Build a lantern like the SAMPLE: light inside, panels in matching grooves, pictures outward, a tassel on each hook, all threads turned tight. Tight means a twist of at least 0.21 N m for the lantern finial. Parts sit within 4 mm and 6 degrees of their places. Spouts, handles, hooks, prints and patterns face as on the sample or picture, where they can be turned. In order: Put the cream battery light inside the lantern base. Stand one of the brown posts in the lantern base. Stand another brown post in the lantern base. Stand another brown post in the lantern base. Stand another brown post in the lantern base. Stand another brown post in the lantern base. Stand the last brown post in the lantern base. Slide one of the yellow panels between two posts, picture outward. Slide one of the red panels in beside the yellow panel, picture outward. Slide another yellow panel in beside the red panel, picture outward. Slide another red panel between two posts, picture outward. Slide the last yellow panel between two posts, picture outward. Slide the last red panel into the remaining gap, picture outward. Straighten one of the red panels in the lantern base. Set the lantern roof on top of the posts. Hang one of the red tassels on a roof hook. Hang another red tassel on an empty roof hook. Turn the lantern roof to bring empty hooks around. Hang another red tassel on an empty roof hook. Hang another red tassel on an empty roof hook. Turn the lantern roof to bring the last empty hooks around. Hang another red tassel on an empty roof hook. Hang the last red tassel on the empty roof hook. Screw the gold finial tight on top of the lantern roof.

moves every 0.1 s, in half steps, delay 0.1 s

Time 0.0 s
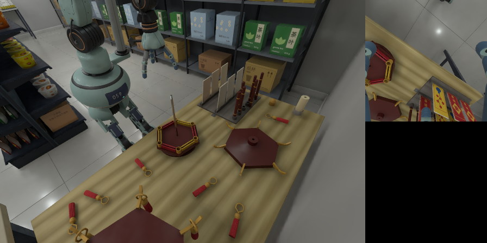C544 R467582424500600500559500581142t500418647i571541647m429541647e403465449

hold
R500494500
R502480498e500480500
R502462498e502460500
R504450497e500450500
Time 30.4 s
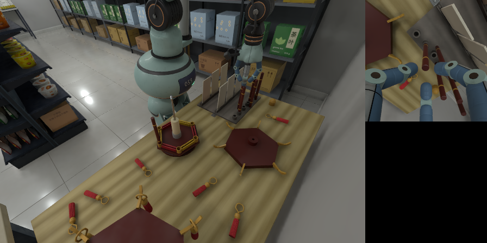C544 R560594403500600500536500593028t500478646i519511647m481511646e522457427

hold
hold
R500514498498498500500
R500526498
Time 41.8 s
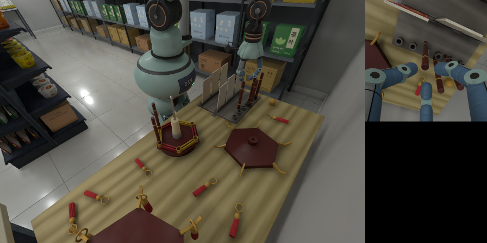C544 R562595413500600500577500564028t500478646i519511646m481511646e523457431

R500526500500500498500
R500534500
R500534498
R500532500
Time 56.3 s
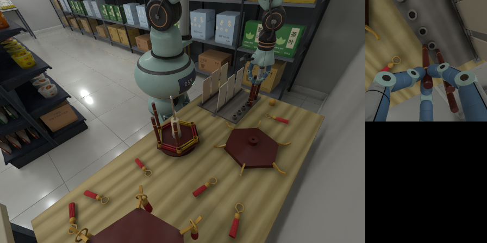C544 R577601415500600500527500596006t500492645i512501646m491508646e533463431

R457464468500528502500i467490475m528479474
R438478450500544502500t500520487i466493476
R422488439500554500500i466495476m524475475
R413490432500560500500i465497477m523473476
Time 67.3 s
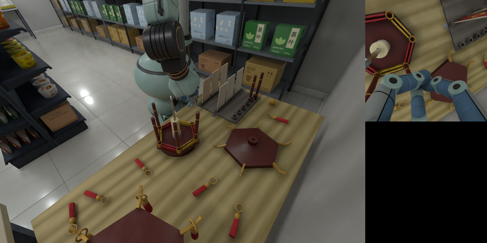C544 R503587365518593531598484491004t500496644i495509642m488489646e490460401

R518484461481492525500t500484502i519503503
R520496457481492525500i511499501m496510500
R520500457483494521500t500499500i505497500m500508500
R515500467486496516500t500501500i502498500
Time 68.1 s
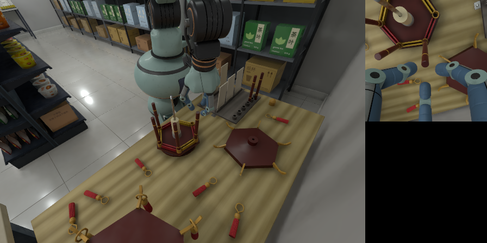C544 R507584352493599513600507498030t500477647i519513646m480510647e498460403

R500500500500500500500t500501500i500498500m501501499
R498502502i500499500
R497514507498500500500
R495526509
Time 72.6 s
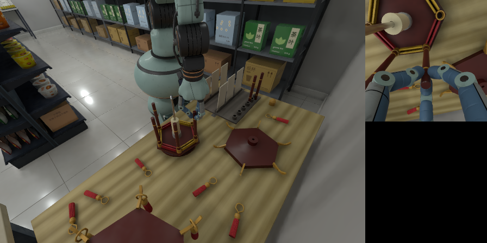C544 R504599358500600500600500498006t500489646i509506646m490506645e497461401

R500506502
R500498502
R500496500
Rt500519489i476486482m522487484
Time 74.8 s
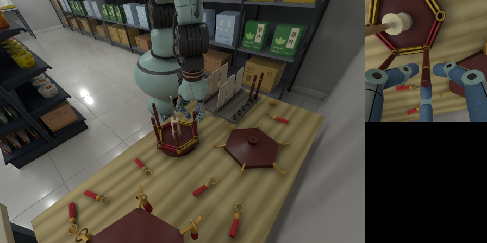C544 R504598358500600500600500498028t500478646i518511646m481511646e496461401

R502488502
R505464503
R514452514500498500500
R533454530500496500500
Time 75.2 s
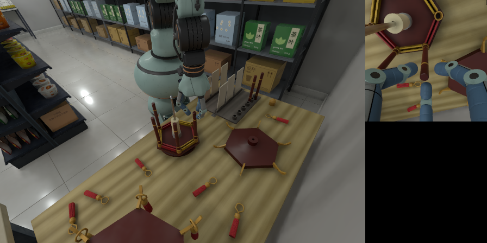C544 R505592360500600500600500498028t500478646i519511647m481511647e496457407

R551462547500494500500
R567468559500492500500
R574478566502492500500
R577486568502492498500
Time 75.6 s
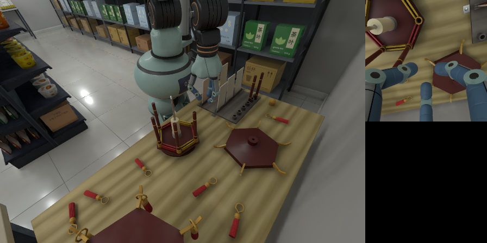C544 R519585372499600500600501503028t500478646i519511647m481511647e499452419

R579494567502492498500
R579504569502492498500
R579510569500492498500
R579512569500492500500
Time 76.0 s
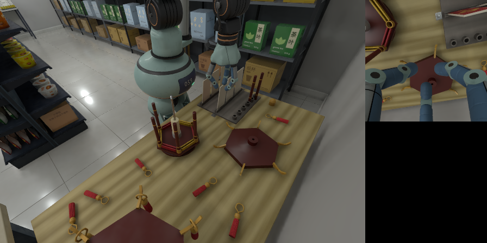C544 R536585387500600499600500509028t500478646i519511647m481511647e505451426

R577514570502494500500
R579514567502494498500
R579514567502492498500
R577516568502492498500
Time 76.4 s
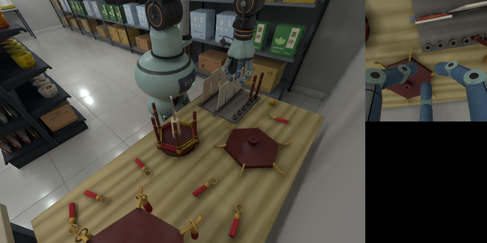C544 R553588402500600499599501515028t500478646i519511647m481511647e514453430

R579516569502492498500
R579514569502492500500
R577514568502492500500
R572514562502492498500
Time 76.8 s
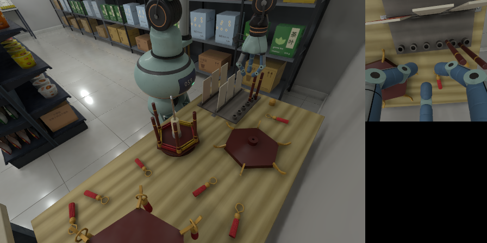C544 R570591417499600499598501521028t500478646i519511647m481511647e524456434

R556514548
R537516531502496498500
R518512515
R507506505
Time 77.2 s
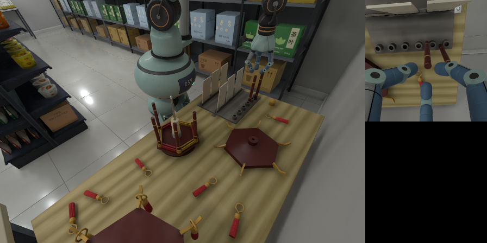C544 R578594425500600500597500524028t500478646i519511647m481511647e530460437

R502502500500500500500
hold
hold
R500514498
R500528498
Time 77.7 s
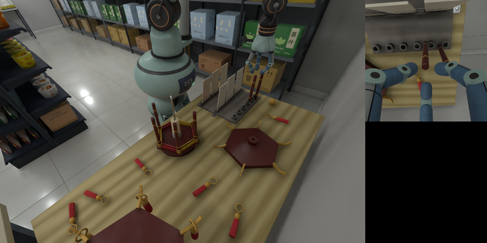C544 R579595424500600500597500524028t500478646i519511647m481511647e531461437

R500534498
R500534500
R500534500
R500528500
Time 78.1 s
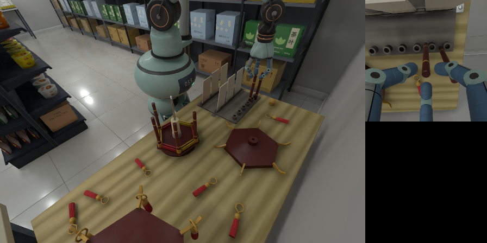C544 R579602424500600500597500524028t500478646i519511647m481511647e537465435

R500516500
hold
hold
hold
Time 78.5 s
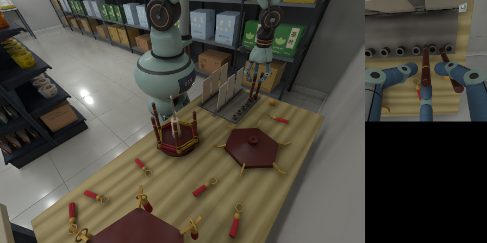C544 R579605424500600500597500524028t500478646i519511647m481511647e538466435

Rt500504501i496497500m505497500
hold
Rt500504500i495497500
Rt500506500i495497500m505497500
Rt500506500i495497500m505497500
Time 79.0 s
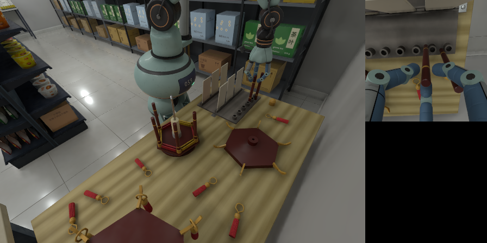C544 R579605424500600500597500524019t500482647i515509647m486509647e538466435

Rt500505500i495497500m505497500
Rt500506500i495497500m505497500
Rt500503499i496498498m504497498
Rt500508495i490494493m511494493
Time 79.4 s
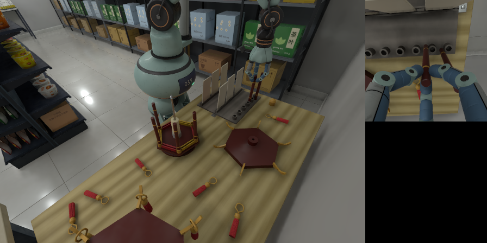C544 R579605424500600500597500524010t500487648i511507648m489507648e538466435

Rt500513492i483490488m517490488
R500488500t500514492i482490488m518490488
R498464498
R487452492
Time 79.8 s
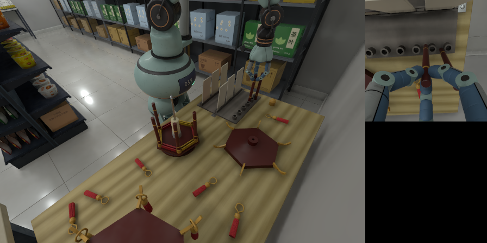C544 R579601424500600500597500524008t500488646i511506646m490506646e535464435

R467458483
R445470470
R425482456
R411490446
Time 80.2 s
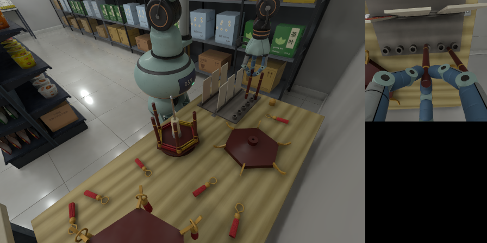C544 R567594418501600500597499524008t500488646i511506646m490506646e525457434

R407492447
R407492447
R407492447
R407492447
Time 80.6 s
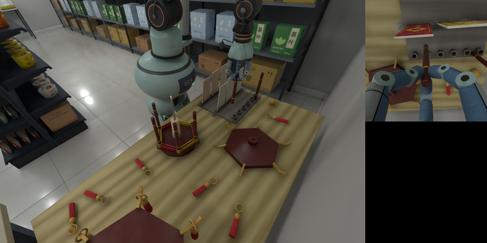C544 R547593406501600500597499524008t500488646i510506646m490506646e514453429

R407492447
R407492445
R407492445
R409492445
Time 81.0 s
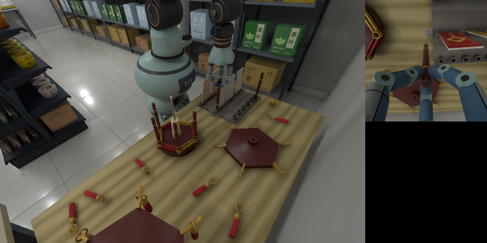C544 R526591394501600501597499524008t500488646i510506646m490506646e503450426

R407492445
R409492447
R416494452
R434500461
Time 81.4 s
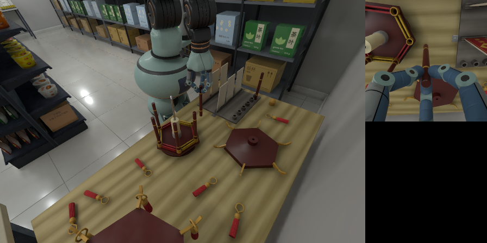C544 R507589383501600501597499524008t500488646i510506646m490506646e495450422

R460508476
R480510487
R493506495
R500502498
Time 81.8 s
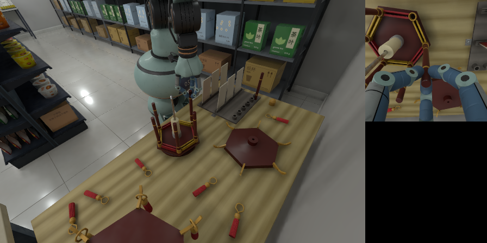C544 R501591380500600500597500524008t500488646i510506646m490506646e493451419

hold
hold
hold
R502502498500500498500
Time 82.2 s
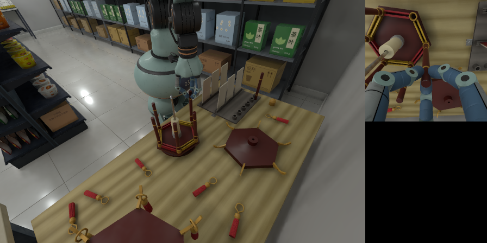C544 R501591380500600500597500524008t500488646i510506646m490506646e493451419

R502506498
R502508498
R502510500
R500510500
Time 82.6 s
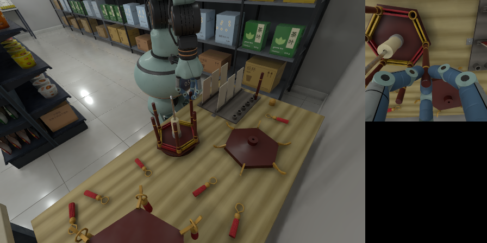C544 R502592379501600500597499524008t500488646i510506646m490506646e494451417

R500510500
R500508500
R500508500
hold
